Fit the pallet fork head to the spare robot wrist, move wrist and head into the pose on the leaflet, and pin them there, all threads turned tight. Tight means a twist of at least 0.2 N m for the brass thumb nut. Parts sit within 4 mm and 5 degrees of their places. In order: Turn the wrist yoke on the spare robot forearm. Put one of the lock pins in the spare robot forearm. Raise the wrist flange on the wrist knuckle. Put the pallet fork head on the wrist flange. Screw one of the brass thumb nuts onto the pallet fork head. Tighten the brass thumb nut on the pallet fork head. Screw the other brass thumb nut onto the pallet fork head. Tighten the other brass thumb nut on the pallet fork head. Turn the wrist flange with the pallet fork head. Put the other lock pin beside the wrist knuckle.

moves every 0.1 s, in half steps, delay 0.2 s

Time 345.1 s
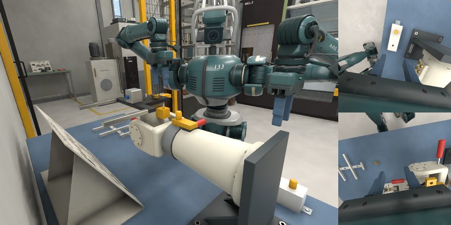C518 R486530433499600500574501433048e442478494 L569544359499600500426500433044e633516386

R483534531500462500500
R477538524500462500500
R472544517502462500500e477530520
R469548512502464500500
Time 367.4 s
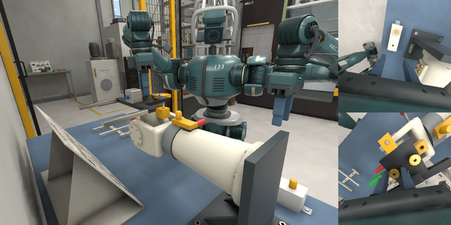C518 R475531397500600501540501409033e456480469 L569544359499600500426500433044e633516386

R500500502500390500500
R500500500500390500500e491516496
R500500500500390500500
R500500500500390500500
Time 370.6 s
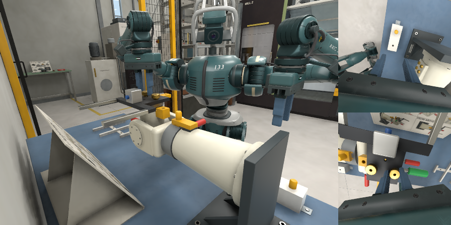C518 R475531397500600501418499557025e449494464 L569544359499600500426500433044e633516386

R500498500500608500500e504482509
R500498500500610500500
R500498500498610500500
R500498500498610500500e507480508
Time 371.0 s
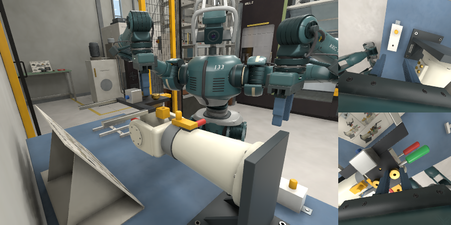C518 R475531397500600501474499596025e450491465 L569544358499600500426500433044e633516386

R500498500500610500500
R500498498500610500500
R500498498500610502500
R500498498500610502500e513478507
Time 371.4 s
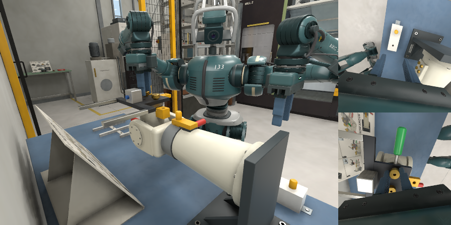C518 R475531397500600501551499586025e451488466 L569544359499600500426500433044e633516386

R500498498500610502500
R498498498498610502500
R498498498498610502500
R498498498498610502500e517476508
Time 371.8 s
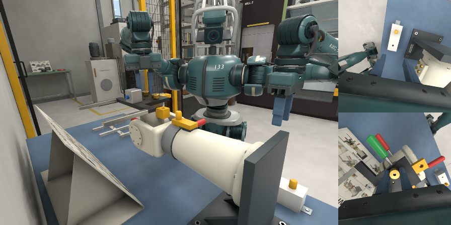C518 R475531397500600502599500513025e454483468 L569544359499600500426500433044e633516386

R498498498500610500500
R498498498500610500500
R498498498500610502500
R498498498500608502500
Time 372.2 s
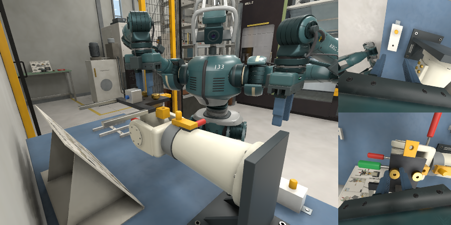C518 R475531397500600501584500446025e456480469 L569544359499600500426500433044e633516386

R498498498500608502500e525474507
R498498498500610502500e519482506
R498496498498610502500
R498496498498610500500e500500502
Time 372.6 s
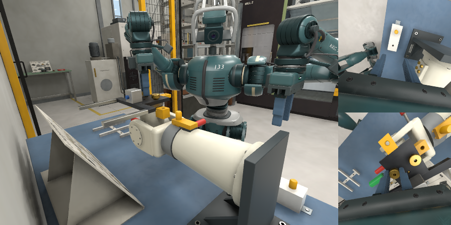C518 R475531397500600501511501401025e461475470 L569544359499600500426500433044e633516386

R498496498498610500500
R498496498498608500500
R498496498500590500500
R498496498500564502510
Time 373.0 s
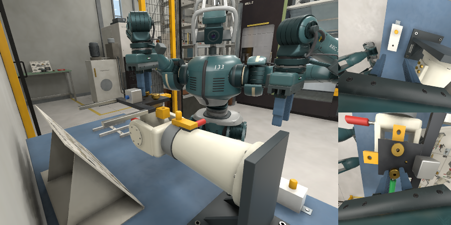C518 R475531397500600501436501423025e463474470 L569544359499600500426500433044e633516386

R498496498498514502508
R500498500498464500500
R500502502500424500500
R500502500502400500500
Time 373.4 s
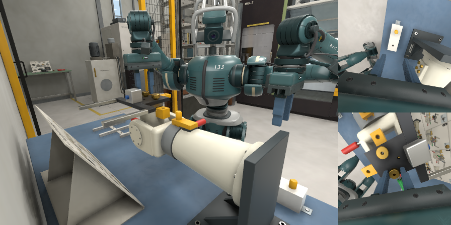C518 R475530396500600500416500445033e463473471 L569544359499600500426500433044e633516386

R500500500502392500500
R500500500500390500500
R500500500498390500500
R500502500500390500500
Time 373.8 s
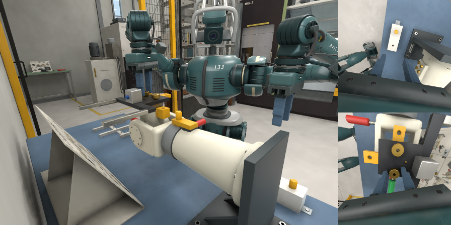C518 R475531396500600501463501407033e460476470 L569544358499600500426500433044e633516386

R500502502500390500500
R500500500500390500500e486516497
R500500500500390500500
R500500500500392500500
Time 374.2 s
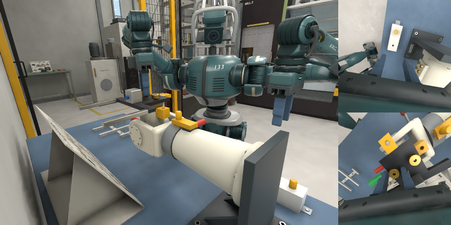C518 R475531397500600501550501414033e455482468 L569544358499600500426500433044e633516386

R500502500500392500500
R500500500500390500500
R500500500500390500500e493514496
R500500500500390500500
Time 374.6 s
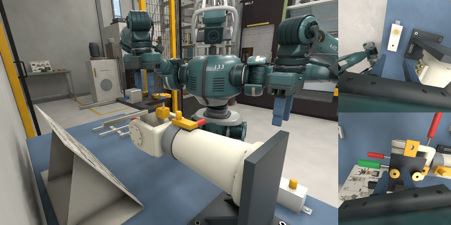C518 R475531397500600501594500466033e453485467 L569544359499600500426500433044e633516386

R500500500500390500500
R500500500500390500500
R500500500500392500500
R500500500500392500500
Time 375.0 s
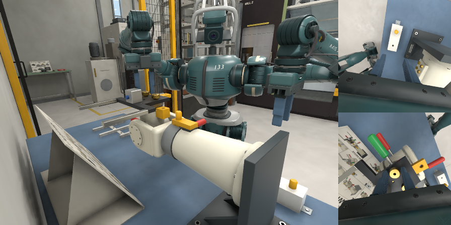C518 R475531397499600501585500553033e450489466 L569544359499600500426500433044e633516386

R500500500500390498500e495512497
R500502500500390498500
R500500500500390500500
R500500500500390500500
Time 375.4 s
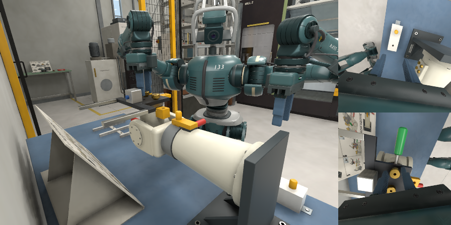C518 R475531397500600501531499595033e449492465 L569544359499600500426500433044e633516386

R500500500500390500500
R500500500500390500500
R500502502500390500500e498504500
R500500500500390500500e503488505
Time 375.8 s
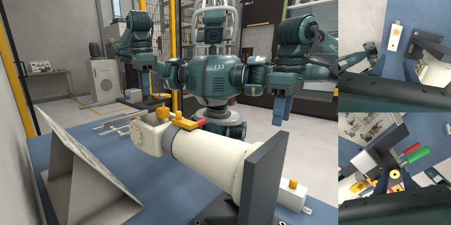C518 R475531396500600501445499583033e448496463 L569544359499600500426500433044e633516386

R500498500500390500500
R500500500500394500500
R500502500500410500500
R500500500500432500500
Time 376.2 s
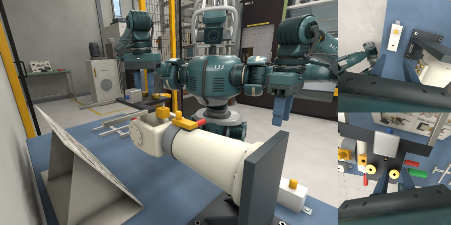C518 R475530397499600501404499528033e448495464 L569544359499600500426500433044e633516386

R500500500500462500500
hold
hold
hold
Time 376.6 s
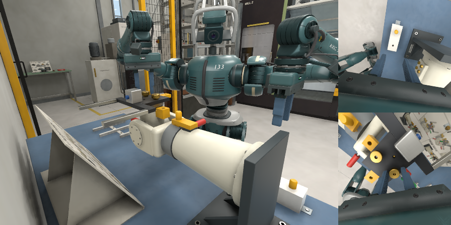C518 R475531397500600501403500478033e448497463 L569544359499600500426500433044e633516386

R500500500500526500488
R500500500500552500500e503488505
R500498500500580500500
R498498500500600500500
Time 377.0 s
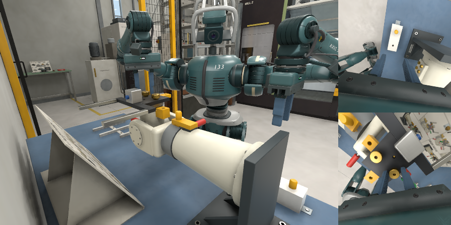C518 R475531397500600501401500484029e448497463 L569544359499600500426500433044e633516386

R498498500500608500500
R500498500500610500495
R500498500500610500500e505480507
R500498500500610500500
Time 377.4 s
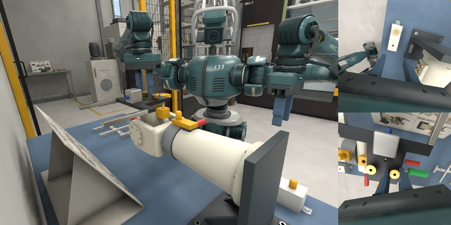C518 R475531397500600501412500548025e449495464 L569544359499600500426500433044e633516386

R500498500500610500500
R500498500500610502500
R500498500500610502500
R500498500500610500500e509480508
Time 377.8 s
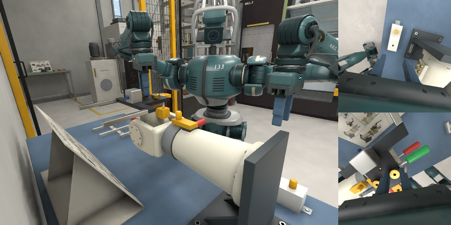C518 R475531397500600501483499599025e450491465 L569544358499600500426500433044e633516386

R500498500498610500500
R500498498498610502500
R500498498500610502500
R500498498500610500500
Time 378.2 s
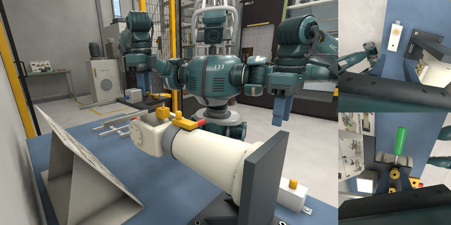C518 R475531397500600501551499586025e451488466 L569544359499600500426500433044e633516386

R500498498500610500500e512478509
R500498498498610502500
R498498498498610502500
R498498498500608500500
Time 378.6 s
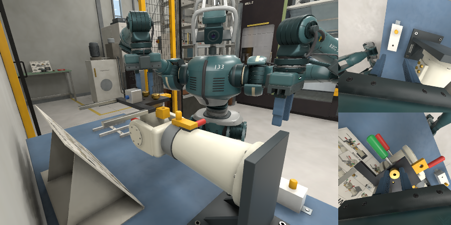C518 R475531397500600501597500523025e453484467 L569544359499600500426500433044e633516386

R498498498500610500500e519476506
R498498498500610502500
R498498498500610502500
R498498498500610502500
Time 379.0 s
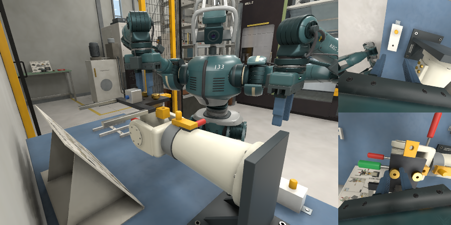C518 R475531397500600501584500446025e456480469 L569544359499600500426500433044e633516386

R498496498500610502500
R498496498498610500500
R498496498498610500500e509490504
R498496498500610502500e500500500
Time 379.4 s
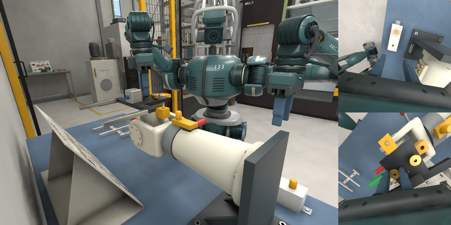C518 R475531397500600501510501401025e461475470 L569544359499600500426500433044e633516386

R498496498500610502500
R498496498498606500500
R498496498498590500500
R498496498498564500510
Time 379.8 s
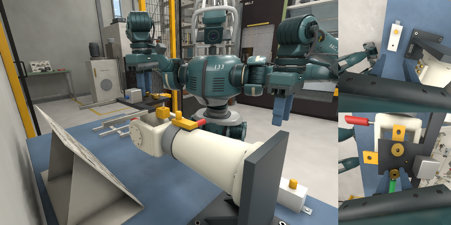C518 R475531397500600501444501417025e461475470 L569544359499600500426500433044e633516386

R500496498500514502508
R500496500500462502500
R500502500500422500500
R498502502500400500500
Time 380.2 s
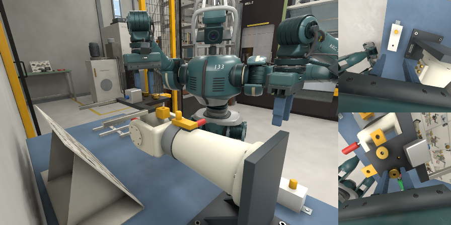C518 R475530396500600501414500449033e464472470 L569544359499600500426500433044e633516386

R500502500500392500500
R502500500500390500500
R500500500500390500500
R498500500500390500500
